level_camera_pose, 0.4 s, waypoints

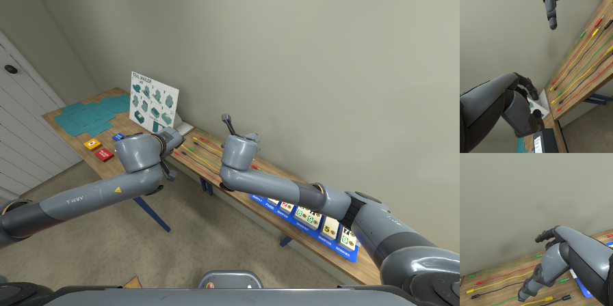R 33 406 420, -41 69 59, 89 15 43, 71, tips 17 -13 122, 29 105 124, 6 44 75, -13 40 67. L -213 403 380, -40 85 35, -47 14 -87, 9, tips 17 -28 108, 26 -65 109, 6 -44 75, -13 -40 67. Base. Head 0 48. Camera 624, 0 74 67, 100 0 0
R508602355459569559589515543071t500500500i500500500m500500500r500500500 L447601345460585535453514413009t500500500i500500500m500500500r500500500 B500500500 E500500

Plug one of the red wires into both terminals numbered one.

R509601355459569559589515543071m500499500r500500501 L447600345460585535453514413009 B500500536
